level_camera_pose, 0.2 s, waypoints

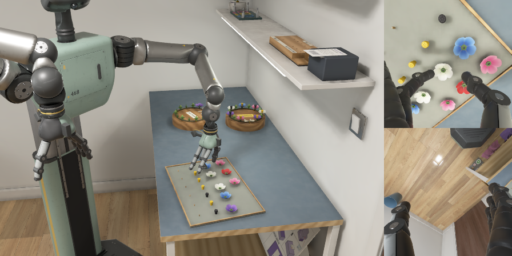R -361 551 895, 0 100 0, 60 0 80, 126, tips 0 -75 145, 23 74 147, 0 74 147, -23 74 147. L 71 878 1424, -1 100 0, 64 1 77, 45, tips 0 32 145, 23 -100 131, 0 -31 147, -23 -103 129. Base. Camera 944, 0 45 89, 100 1 0
R410638474500600500560500580126t500500500i500500500m500500500r500500500 L518720606499600500564501577045t500500500i500500500m500500500r500500500 B500500500

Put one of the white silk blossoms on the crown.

L518723602500600499570501571045i500497498r500501500
